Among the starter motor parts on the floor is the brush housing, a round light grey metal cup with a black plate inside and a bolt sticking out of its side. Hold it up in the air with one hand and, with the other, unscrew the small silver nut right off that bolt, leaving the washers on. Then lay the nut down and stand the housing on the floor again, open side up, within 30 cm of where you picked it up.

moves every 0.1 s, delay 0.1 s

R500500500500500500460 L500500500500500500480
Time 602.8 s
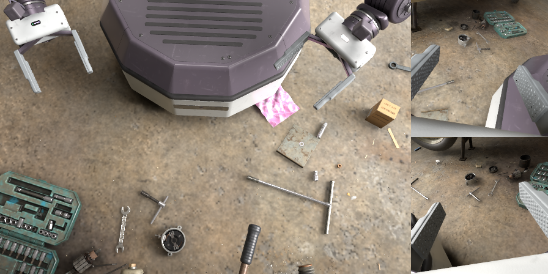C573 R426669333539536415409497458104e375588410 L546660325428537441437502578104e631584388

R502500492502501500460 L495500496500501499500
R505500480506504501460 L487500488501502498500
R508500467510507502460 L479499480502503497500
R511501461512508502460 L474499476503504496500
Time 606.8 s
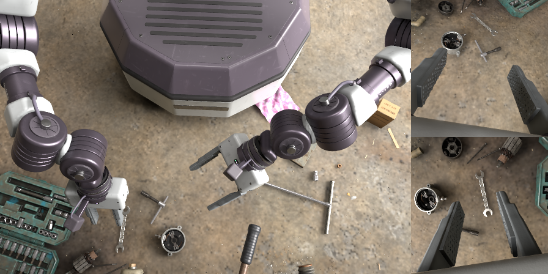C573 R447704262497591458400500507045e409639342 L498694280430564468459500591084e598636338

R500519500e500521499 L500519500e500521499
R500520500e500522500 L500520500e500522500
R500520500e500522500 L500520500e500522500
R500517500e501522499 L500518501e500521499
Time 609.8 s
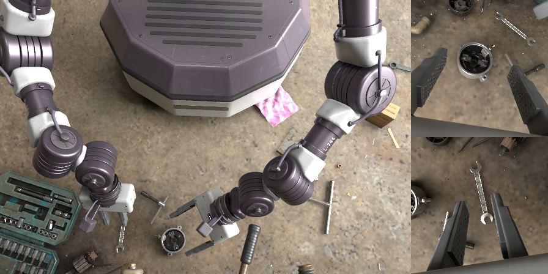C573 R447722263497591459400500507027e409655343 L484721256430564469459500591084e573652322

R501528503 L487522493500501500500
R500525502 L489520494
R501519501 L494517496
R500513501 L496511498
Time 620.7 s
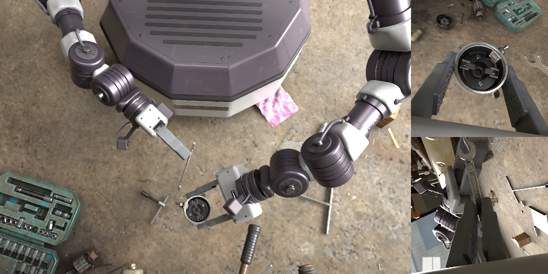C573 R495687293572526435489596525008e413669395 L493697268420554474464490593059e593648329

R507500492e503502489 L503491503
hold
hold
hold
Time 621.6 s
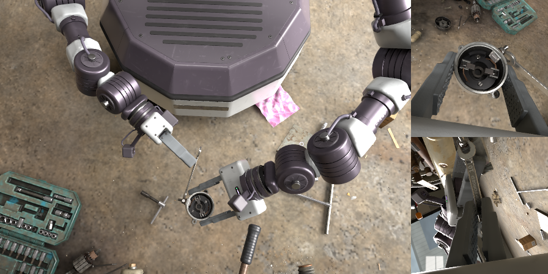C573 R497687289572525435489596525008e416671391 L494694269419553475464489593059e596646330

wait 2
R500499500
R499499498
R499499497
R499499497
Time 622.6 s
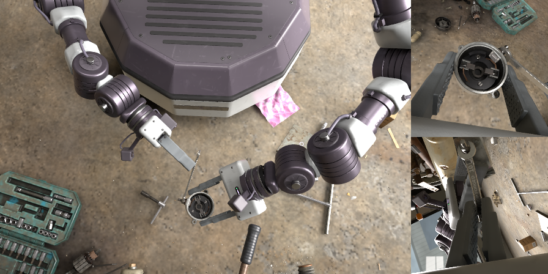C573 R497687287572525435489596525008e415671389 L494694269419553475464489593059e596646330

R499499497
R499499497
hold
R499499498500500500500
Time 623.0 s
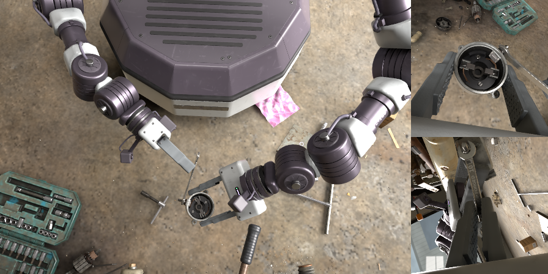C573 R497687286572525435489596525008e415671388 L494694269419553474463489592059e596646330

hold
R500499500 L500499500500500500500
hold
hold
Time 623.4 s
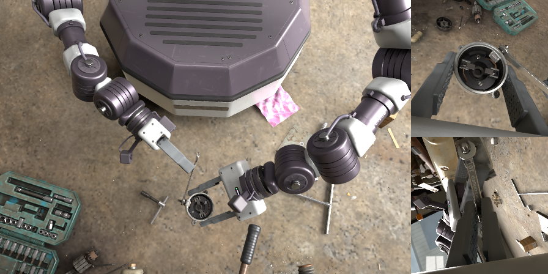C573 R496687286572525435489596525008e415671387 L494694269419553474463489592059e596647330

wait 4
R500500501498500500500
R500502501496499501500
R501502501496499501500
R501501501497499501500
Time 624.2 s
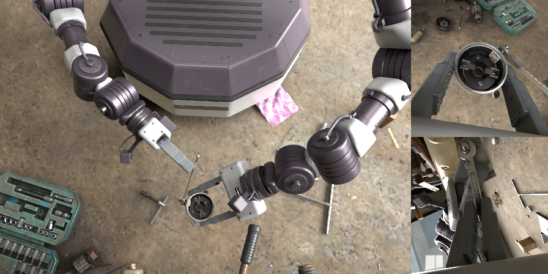C573 R497687286572524435489597523008e415671388 L494694269419553474463489592059e596646330

hold
R500500500499500500500
R500500500
hold
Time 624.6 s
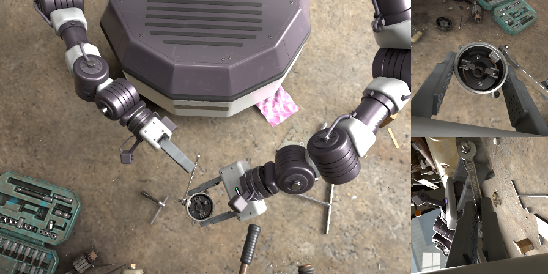C573 R497688286573522435488597520008e416671388 L494694269419553474463489592059e596646330

hold
R500499500500500500520
hold
hold
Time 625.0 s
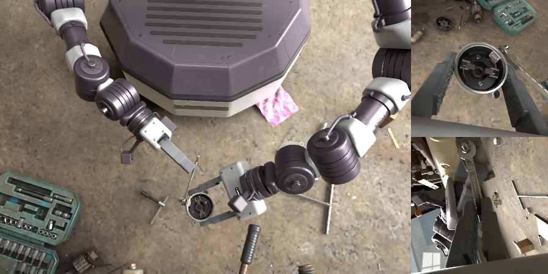C573 R497688286572522435488597520009e416671389 L494694269419553474463489592059e596646330

hold
hold
hold
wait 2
R495498506
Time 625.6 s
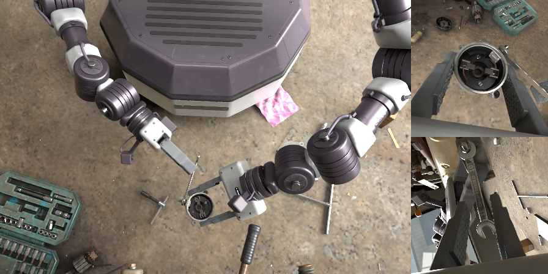C573 R497688286572522435488597520028e416671388 L494694269419553474463489592059e596647330

R489496511
R485495514
R485494513
R490496509
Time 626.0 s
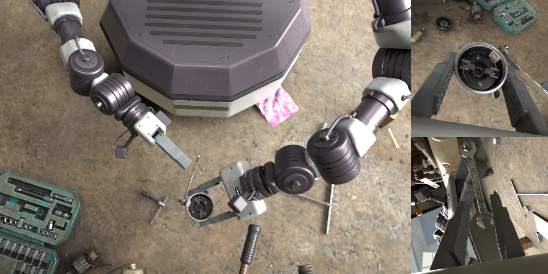C573 R493687290572522435488597520028e412669392 L494694269419553474463489592059e596647330

hold
hold
hold
R501499502499497503472 L500502501
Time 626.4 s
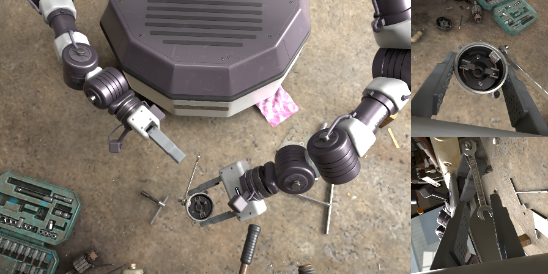C573 R491686292572522435488597520028e410668394 L494694269419553474463489592059e596647330

R502498503499494507500 L500505501500500499500
R502498504498492509500 L499508501
R503497505498491510500 L499508501499500499500
R503497506498489513500 L499510502499500498500
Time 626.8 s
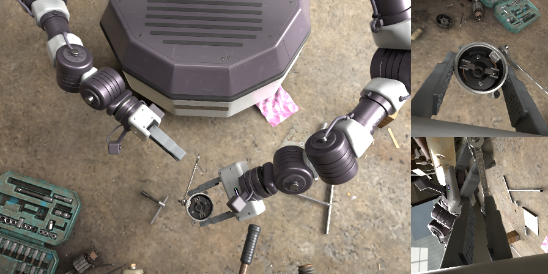C573 R491685293575528440477596516010e406666391 L494697269420554474463490592059e595647330

R504496507498488514500 L500510502
R503498507498487514500 L500511501499500498500
R502498507497487514500 L500512501499500498500
R502499507497487515500 L499513501499500498500
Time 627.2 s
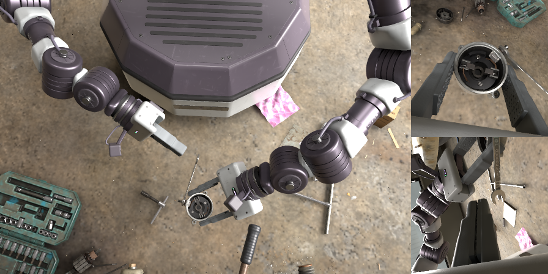C573 R493684296578541453457590508000e400663380 L494702269422556473463492593059e594648330

R502501508498487515500 L499514501499500498500
R502502507498487515500 L499515502499500498500
R501504506498487514500 L499515502500500498500
R501506506498487514500 L499515502499500498500
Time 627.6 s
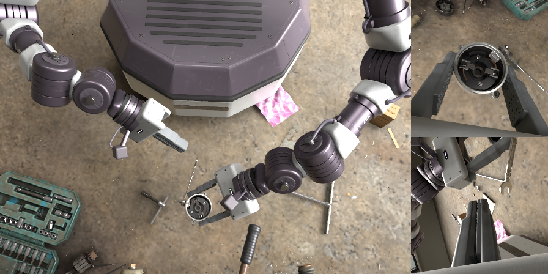C573 R493685299575556465438579495000e396658367 L494708270423558473463494593059e592650331

R501508507497487515500 L500516501499499497500
R501509507497487515500 L500517502499500497500
R501510506498488514500 L499516501499500497500
R500511506498488515500e509489467 L499516501
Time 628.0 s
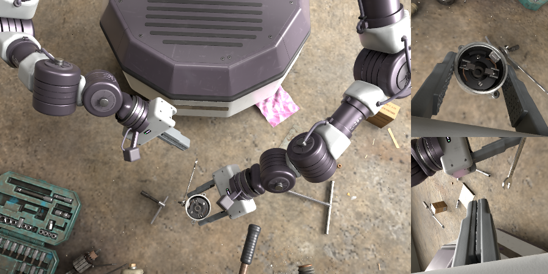C573 R494689301567570475426564479000e398654354 L493715270426561472463496593059e590652332

R500511506498487515500e508485465 L499516502499499498500
R499512506498487515500e508482465 L499515502499500497500
R499513506498487514500e510482467 L499513501
R499516506497487515500e513483468 L500512501500500498500
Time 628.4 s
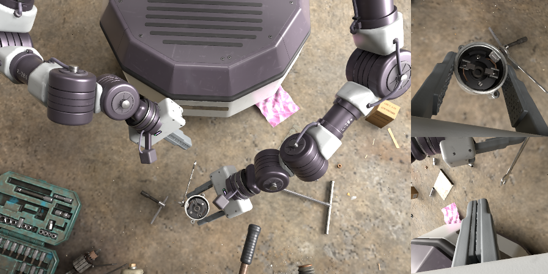C573 R494694304555582484420547464000e401649341 L493722271428563471462499593059e587654332

R499518505497488515500e516485470 L500512501
R499520505498488514500e519487472 L500511501499500499500
R499522505498488514500e521488474 L500510501
R499522505498487514500e523488475 L500509501
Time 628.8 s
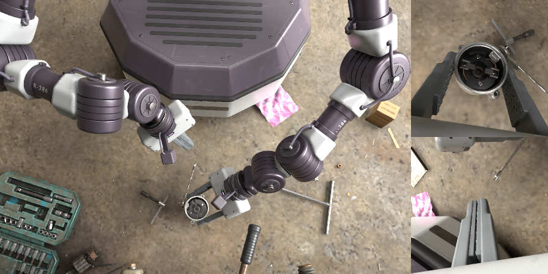C573 R493702306539591489420529448000e407642329 L493728271429564471462500593059e584656332

R498522505497487515500e526489476 L500508500
R498521504497488514500e527489478 L500507500
R498519504498490512500e526490481 L500506500
R499516503499491511500e524490483 L500505500
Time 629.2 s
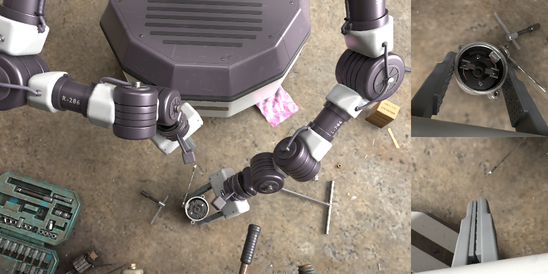C573 R492712308522597491426511433000e417638319 L493731271429564471462500593059e582657333

R499513503499493509500e521490485 L500504500
R499509502498494507500e517491488 L500502500
R499506501499496505500e511494492 L501503500
Re506496496
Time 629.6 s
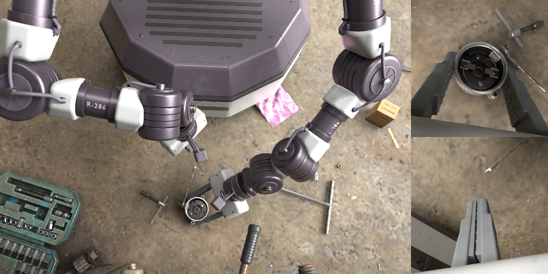C573 R492717309511599491433501426000e426634313 L493733271429564471462500593059e581657333

R500500500
hold
hold
hold
L500499500500500500510
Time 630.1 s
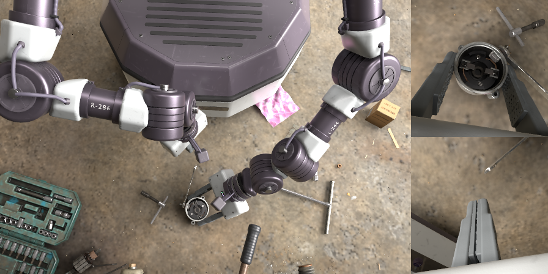C573 R492717309510599491433500426000e427633312 L493734271429564471462500593059e580657333

hold
hold
hold
hold
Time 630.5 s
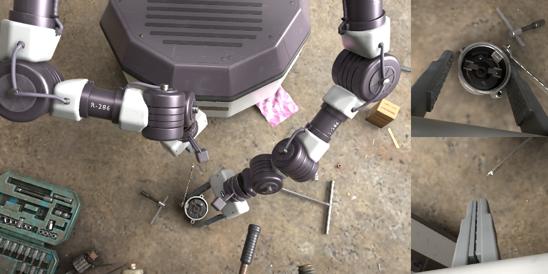C573 R492717309510599491433500426000e427633312 L493734271429564471462500593069e580657333

hold
L503492502
L506485503
L508479502
L506476502
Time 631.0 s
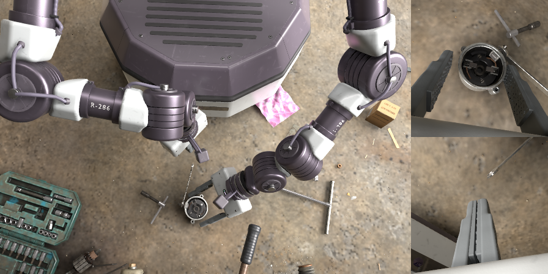C573 R492717309510599491433500426000e427633312 L494730272429564471462500593069e583656333

L505474502
L503477502
L501485501500500500500
hold
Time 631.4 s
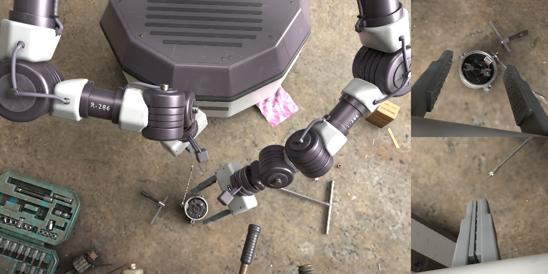C573 R492717309510599491433500426000e427633312 L496721273429564471462500593069e590653333

hold
L500499500
hold
R501500498 L500500499501499498460
R502502495e502496497 L500501497504496495460
R502503491e503494495 L499502495506493491460
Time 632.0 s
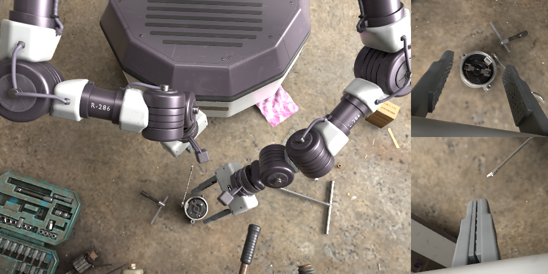C573 R492718308510599491433500426000e428633312 L496720272431566471461500592063e590653333

R502503489e503493495 L499503494508491489460
R502503488500499500500e504495496 L500504493509491487460
R503503487e504497497 L501503493509490486460
R503505487e504500499 L501503493509490486500
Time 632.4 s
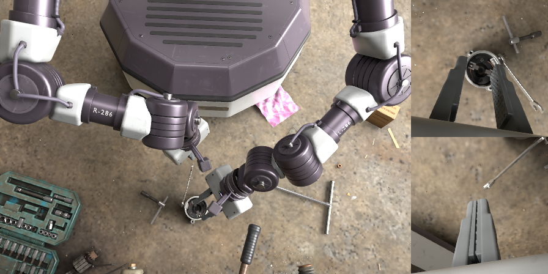C573 R493719303510599491434500425000e429630310 L496722270446579472450496586028e585651328

R503505489 L501503494509490486500
R503507491 L499502494510490486500
R502510494 L498501495510489485500
R502511497501499501500 L497500495509489485500
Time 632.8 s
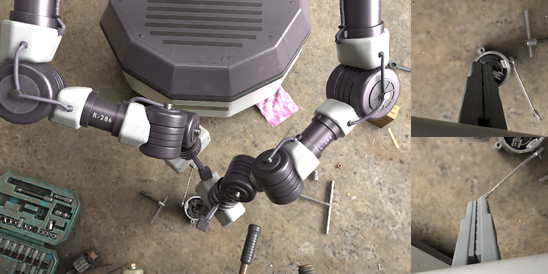C573 R494721299512599489433500425000e429630310 L497724267466591478437496578000e573648319

R501512500 L497500496509489485500
R500512502 L497501497509490486500
R499511503 L499505497508492488500
R499510503 L499508498506494492500
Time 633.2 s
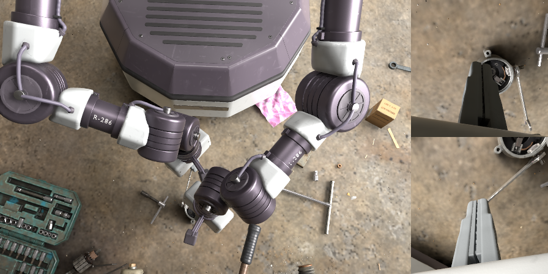C573 R495725298513599489434500425000e429632311 L497727265485598485427500568000e557644312

R500506501 L501513500504497495500
R500502501 L501512501
hold
L500501500
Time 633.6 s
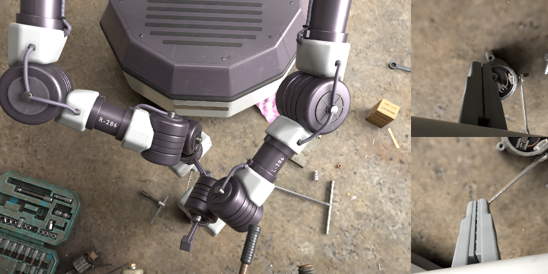C573 R495727298511599491434500425000e431633311 L497731265492599489424501565000e547641310

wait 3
L500501501
L500503501
L500504501
L500504500
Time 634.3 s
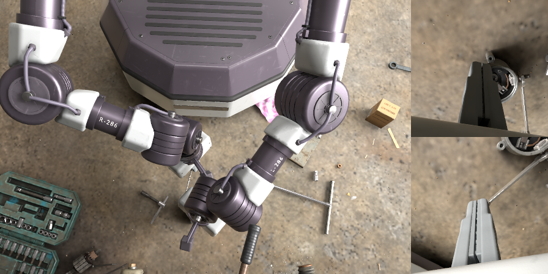C573 R495727298511599491434500425000e431633311 L497732265492599489424501565000e547642310

L500499500
hold
hold
hold
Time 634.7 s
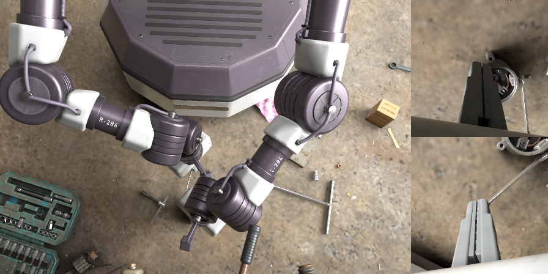C573 R495728298511599491434500425000e432633311 L497732265492599489424501565000e547641310

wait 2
R500501500 L500503500
R500503500 L500506500
R500505500 L500509501
R500505500 L500512501
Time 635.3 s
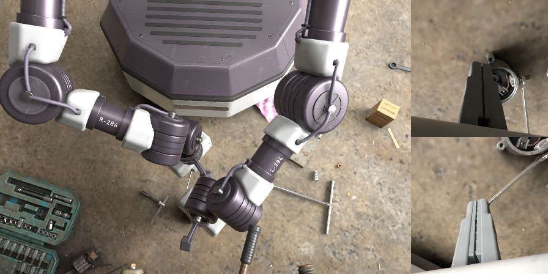C573 R495728298511599491434500425000e432633311 L497732264492599489424501565000e546641310

hold
hold
R500504501 L501514501
R500506501 L501515501
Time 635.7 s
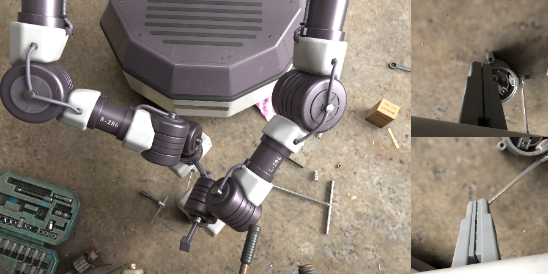C573 R495729298511599491434500425000e432634312 L497732265492599489424501566000e545641310

R500508501 L501517502
R500509501 L501518502
L501519502
hold
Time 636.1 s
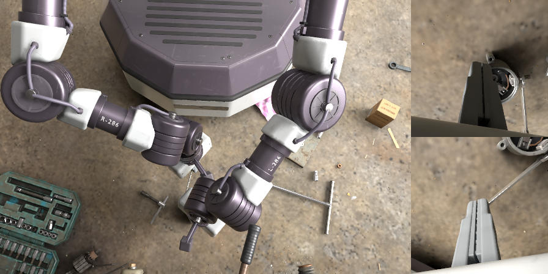C573 R495729298511599491434500425000e432634312 L497732265492599489425501566000e545641310

hold
R500511501
R499512501 L501519503
R499514501
R499515501 L502520503
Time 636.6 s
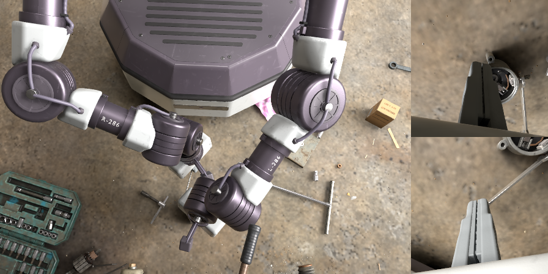C573 R495730298510599491434500425000e432634312 L496732265492599489425501566000e545641310

R499515500
hold
R499515500
L502520504
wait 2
R499516500
R499517501
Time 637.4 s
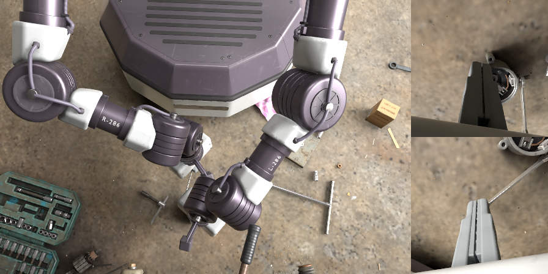C573 R495730299510599491434500425000e433635312 L496732265492599489425501566000e545641310

R499518501 L503521504
R498518501
R498518501 L503522505
R498518501
